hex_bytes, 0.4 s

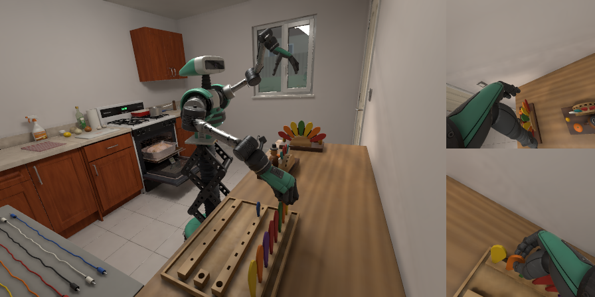R 170 398 592, 10 98 19, 88 0 -47, 10, tips 15 35 125, 23 61 125, 6 58 126, -10 40 66, -21 39 60. L 340 8 1213, 0 100 0, -97 0 24, 96, tips 15 12 123, 21 -106 124, 4 -106 125, -13 -107 122, -28 -104 102. Base. Camera 1402, -3 33 94, 100 8 0

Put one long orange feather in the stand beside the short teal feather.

800800800800800800FFF8028007F78007B48018017EE7FA800800800800800800800800800800800800000800800800800800800800800800800800800800800800800800800
